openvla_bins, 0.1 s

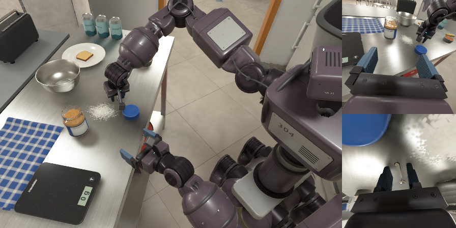R -242 -83 1015, -21 39 90, -87 34 -35, 36. L -113 97 735, -78 -40 48, 62 -57 53, 94. Camera 741, 5 -65 -76

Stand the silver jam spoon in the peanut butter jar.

128 128 128 127 128 128 0 128 128 128 128 128 128 255
